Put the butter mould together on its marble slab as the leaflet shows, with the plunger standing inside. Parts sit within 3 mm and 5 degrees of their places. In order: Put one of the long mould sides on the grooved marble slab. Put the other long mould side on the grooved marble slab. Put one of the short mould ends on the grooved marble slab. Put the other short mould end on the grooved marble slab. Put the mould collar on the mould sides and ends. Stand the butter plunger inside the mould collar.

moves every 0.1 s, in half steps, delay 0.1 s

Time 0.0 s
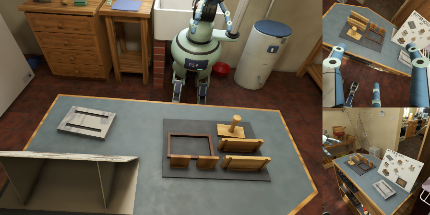C547 R542572425487573433401498516142t500418647i571541647m429541647e568505549

hold
B501498500
B505494500
B511488500
B516482500
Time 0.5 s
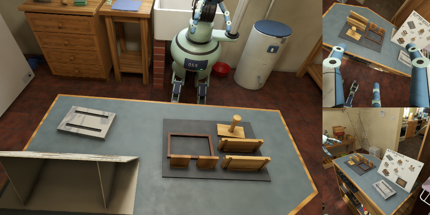C547 R540572423487573433401497516142t500418647i571541647m429541647e565505547

B520476500
B523472500
B526469500
B529466500
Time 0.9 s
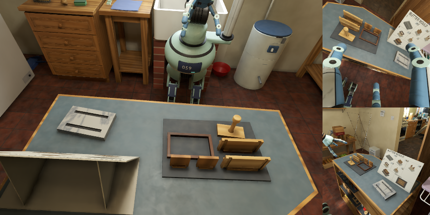C547 R526572413487573433401498516142t500418647i571541647m429541647e553505539

B530464500
B530464500
B529465500
B527468500
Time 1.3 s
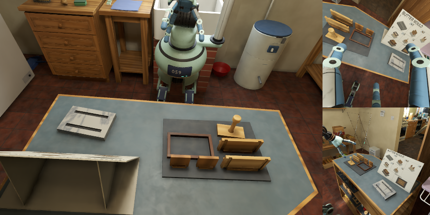C547 R511572402487573433401498516142t500418647i571541647m429541647e537505527

B526470500
B522474500
B518479500
B513485499
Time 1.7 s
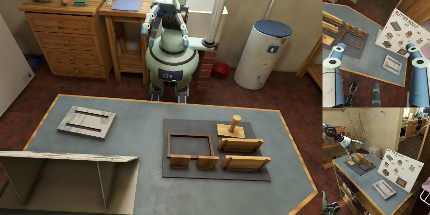C547 R498573393488573433401498516142t500418647i571541647m429541647e524505518

B509490499
hold
hold
hold
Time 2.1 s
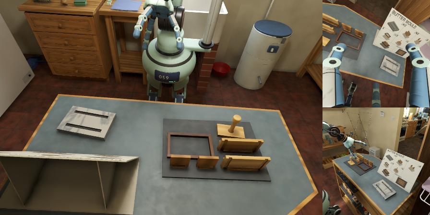C547 R496572392487573433401498516142t500418647i571541647m429541647e522505516

hold
hold
hold
hold
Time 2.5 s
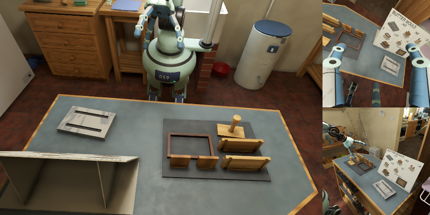C547 R496572392487573433401498516142t500418647i571541647m429541647e522505517

hold
R505502494503490508500t500512500i490494500m510494500
R509504486506478515500
R516506475509464526500t500511500i491495500m509495500
R523508468512452536500t500507499i491495499m509495499
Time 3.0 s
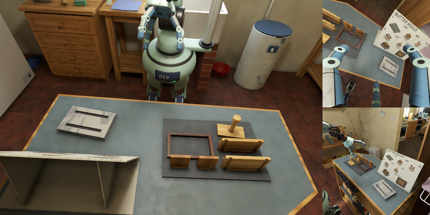C547 R497573390489574434401489505126t500429647i562535647m438535647e520504513

R528508464514444539500t500506500i491495500m509495500
R528510464514442539500t500505500i491495500m509495500
R530510463513440540500t500506500i490494500m510494500
R530510463512438539500t500507500i490494500m510494500
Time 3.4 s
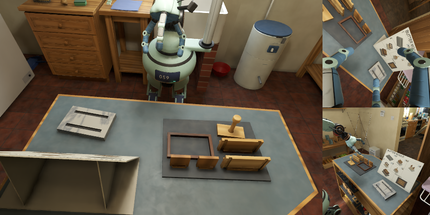C547 R504575381493579439418460458105t500437647i551529647m449529647e516502503

R532512463512436539500t500508500i490494500m510494500
R535516464510436540500t500508500i490494500m510494500
R536516465509438538500t500508500i490494500m510494500
R536516465509436536500t500508500i490494500m510494500
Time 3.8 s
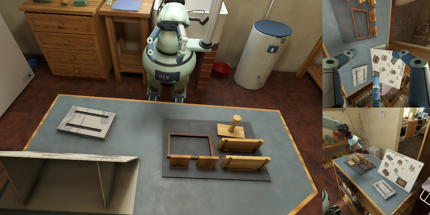C547 R510578374497582443455448428083t500445647i541523647m459523647e514502493

R538516467509436536500t500508500i489494500m511494500
R538518467508436537500t500511500i489494500m511494500
R539520468506434535500t500512500i494497500m506497500
R540520470506434535500t500512500i495497500m505497500
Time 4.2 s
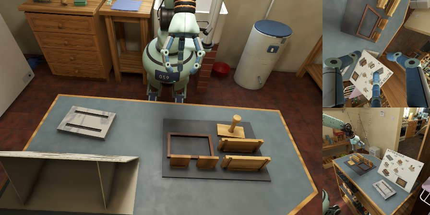C547 R519582367500585448509448415057t500456647i529516647m471516647e514503482

R543520470506434535500t500512500i497498500m503498500
R544522472506432535500t500503499i495497498m505497498
R544522472507432532500t500509497i485492494m515492494
R545524474506432531500t500503499i497498499m503498499
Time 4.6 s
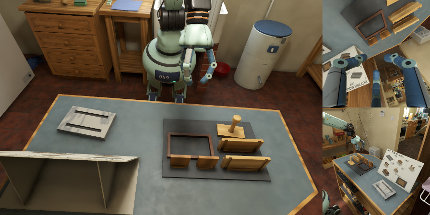C547 R528587361502588453561462431042t500467646i524514646m476514646e515505471

R546524475504432532500t500511497i490494496m510494496
R548526477504432532500t500501502i507504503m493504503
R549526478504432529500
R549526478504430529500
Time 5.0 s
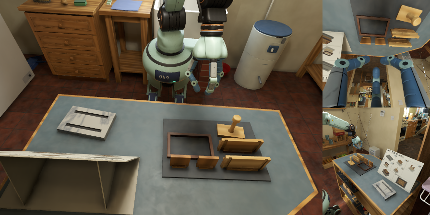C547 R538592356503591458594483470029t500475645i518510644m482510644e518508461

R551528482504430529500
R552530483504428529500
R552530483503430528500
R554530485503430528500
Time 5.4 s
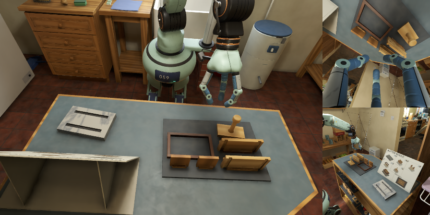C547 R549599352503593464597505522039t500472647i524514646m476514646e523512452

R553532488503428528500
R554532489503428528500
R556532491502428526500
R555534494504428525500
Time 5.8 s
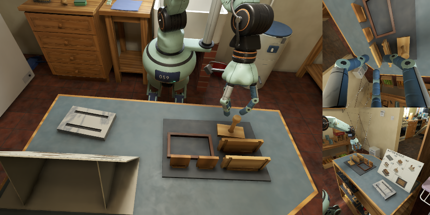C547 R561605349502595468569522569039t500472647i524514646m476514646e529517444

R556534495504428525500
R555538496504432525500
R548554497503440520500
R538568497504454515500
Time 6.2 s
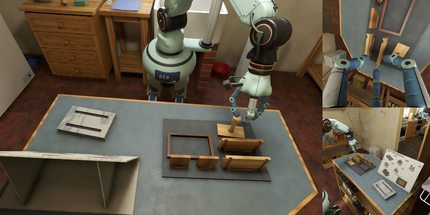C547 R573614348500596471520528594039t500472647i524514646m476514646e536524438

R520564497502474509500
R507548500500488503500
R501524502
hold
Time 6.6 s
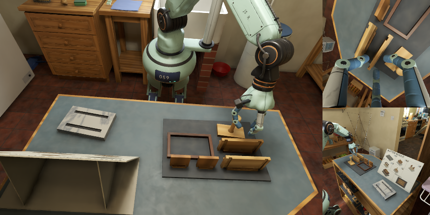C547 R577626348499596472502528596039t500472647i524514646m476514646e539528434

hold
hold
R499520498500502500500
R500540497
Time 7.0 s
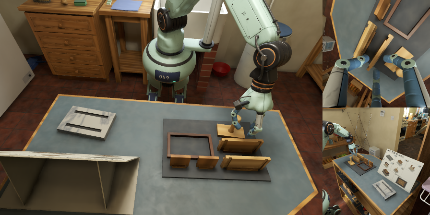C547 R577629348499596472503528596039t500472647i524514646m476514646e539528433

R502552496
R500554497
R501548502
R501536504t500506500i496498500m504498500
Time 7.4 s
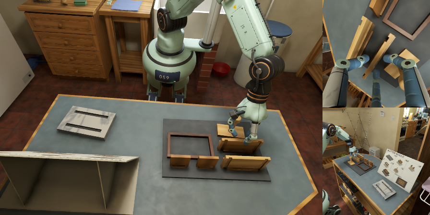C547 R577640348499596472503528596039t500472647i524514646m476514646e541533430

R501520504
Rt500506500i496498500m504498500
Rt500506500i496498500m504497500
Rt500506500i496498500m504497500
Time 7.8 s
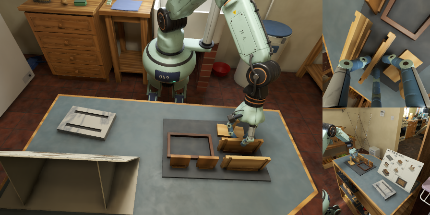C547 R577641348499596472503528596028t500479647i520512646m480512647e542534429

Rt500506500i496497500m504497500
Rt500506500i496497500m504498500
Rt500501499i496497500m504498500
Rt500500499i496497500m505497500
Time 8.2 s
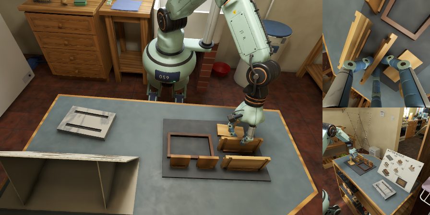C547 R577641348499596472503528596020t500484648i516510647m484510647e542534429

Ri495497500m505497500
Ri495497499m505496499
Ri495497499m505496499
Ri495496499m505496499
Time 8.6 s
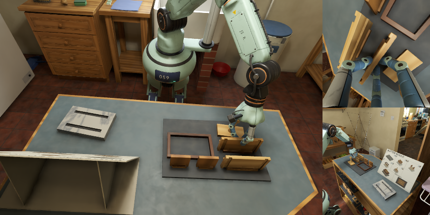C547 R577641348499596472503528596014t500481647i511507647m489507647e542534429

Ri495496499m505496499
Rm505496499
Ri495496499m505496499
Rm505496499
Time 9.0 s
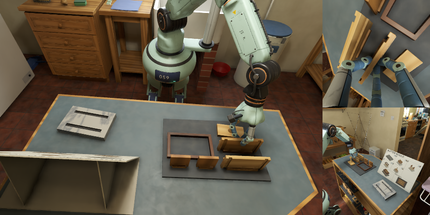C547 R577641348499596472503528596010t500480648i508506647m492506647e542534429

Ri499498499m502498499
Rt500509496i493495495m507495495
Rt500514494i488492491m513491491
R500496500t500517492i484489488m516489488
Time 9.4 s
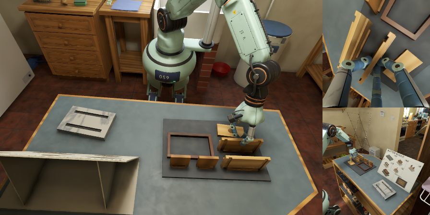C547 R577642348499596472503528596008t500481647i507505646m494505647e542534429

R500476500
R496452501
R477430502i485489490
R454416505501502502500
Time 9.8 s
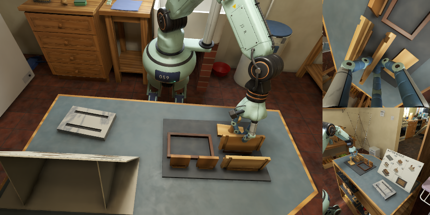C547 R575632348499596472503528596006t500482647i506505646m495505646e539529432

R438412507
R429418508502504499500
R416436508502520493500
R402452509504540489500
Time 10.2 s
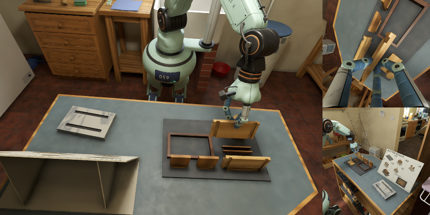C547 R560615350499596473510527596006t500482647i506505646m495505646e530520441

R396476511506556485500
R394492512508570484500
R394500512510574483500
R393498510510576483500
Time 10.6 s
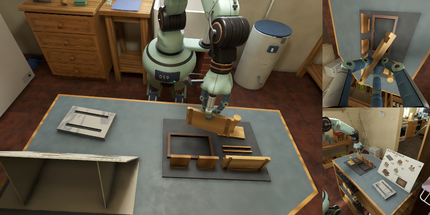C547 R537612353500598478556518581006t500482647i506505646m495505646e521516445

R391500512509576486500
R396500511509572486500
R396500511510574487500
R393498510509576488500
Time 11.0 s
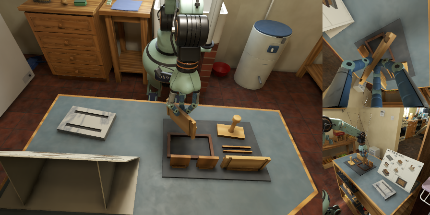C547 R513612355502599485592504538006t500482647i506505646m495505646e514516445

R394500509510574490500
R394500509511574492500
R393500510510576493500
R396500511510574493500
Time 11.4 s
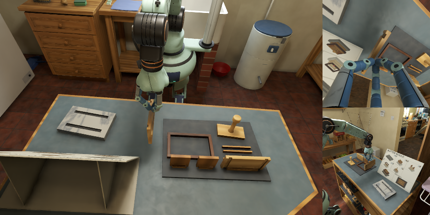C547 R490612358503600491598496482000t500490644i505501645m494501645e506518443

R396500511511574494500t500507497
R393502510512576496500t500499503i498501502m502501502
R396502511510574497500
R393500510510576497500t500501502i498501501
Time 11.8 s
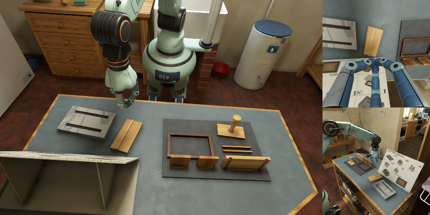C547 R464612361504600498568496427001t500488647i506502648m493502648e497522439

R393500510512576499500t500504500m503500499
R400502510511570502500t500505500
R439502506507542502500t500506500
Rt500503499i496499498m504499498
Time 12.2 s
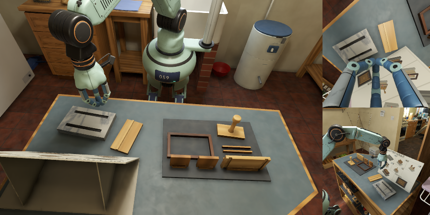C547 R448612363505600502534501406000t500491648i506503648m493503648e487529434

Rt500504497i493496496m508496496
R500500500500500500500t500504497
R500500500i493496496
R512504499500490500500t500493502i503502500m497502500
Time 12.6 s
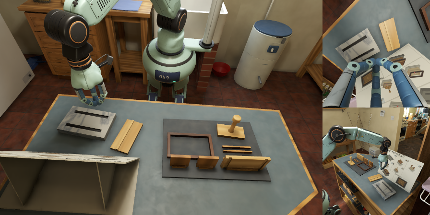C547 R448612363505600503533501406000t500491647i506503648m494503648e487529434

R525506496498474501500t500471505i529517504m471517504
R545512494496456501500t500444502i548529501m452529501
R564518492494438502500t500451499i550529498m450529498
R576524491494428502500i534520495m466520495
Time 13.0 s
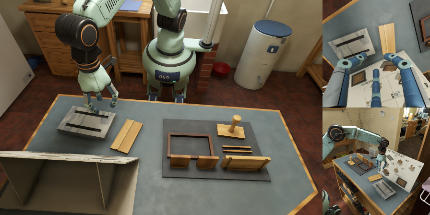C547 R457615361503600501561499421088t500445651i544525651m456525651e492526435

R578532491494424502500t500484496
R571550492495430504500
R555570494497446502500
R534578495498466501500t500499499
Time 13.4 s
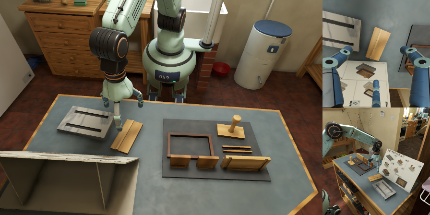C547 R472626360501600499591499459124t500430647i560535647m440535647e498526434

R518576497500482500500
R507564500
R503550500
R500530500497500500500
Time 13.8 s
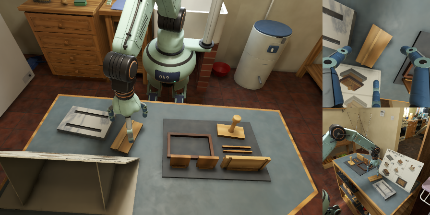C547 R474640359501600499594499467124t500430646i560535647m439535647e497530429

hold
hold
hold
R499516498503500500500
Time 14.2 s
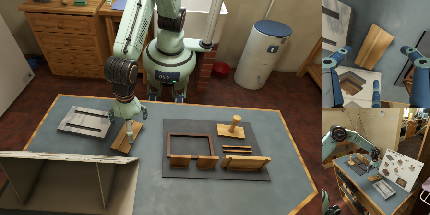C547 R474641359501600498594499467124t500430646i560535647m439535647e497531429

R497534500504500502500
R497542500504500502500
R499538498503500500500
R500536500
